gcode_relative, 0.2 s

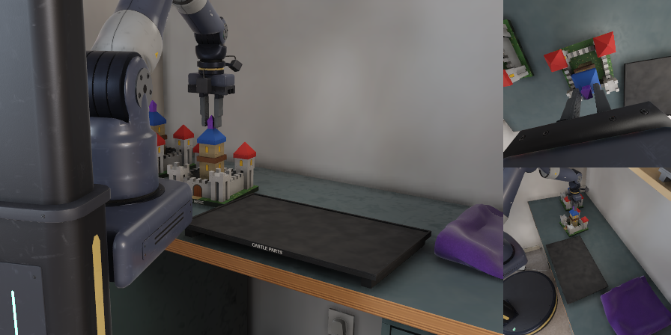R 634 8 928, 0 0 -100, -26 -97 0, 26. Base. Camera -829 -439 1202, 94 22 -25, 23 -97 1

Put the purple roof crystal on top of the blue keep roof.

G91 G1 X-0.3 Y-0.1 Z12.5
